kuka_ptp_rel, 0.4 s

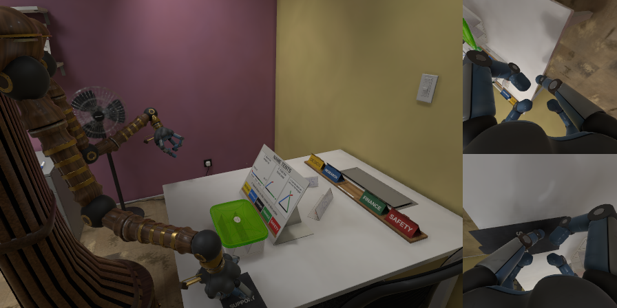R joints 39 11 16 86 13 -95 -87, 477 -623 18, 23 14 -96, 80 54 27, 14, tips 0 1 178, 35 0 132, 0 34 132, -34 0 132. L joints 5 5 16 106 37 -105 -44, 597 248 155, 23 -56 -80, -76 41 -51, 15, tips 0 0 179, 35 0 132, 0 -35 132, -34 0 132. Torso joints 453. Base. Camera 229 -1194 814, 42 81 -42, 88 -48 -5

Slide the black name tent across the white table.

R: PTP_REL {A1 1.52, A2 -7.00, A3 1.53, A4 8.37, A5 1.91, A6 -2.40, A7 -2.54}
R: GRIP(21.4)
L: PTP_REL {A1 0.00, A2 0.03, A3 0.00, A4 -0.05, A5 -0.01, A6 0.01, A7 -0.01}
L: GRIP(15.4)
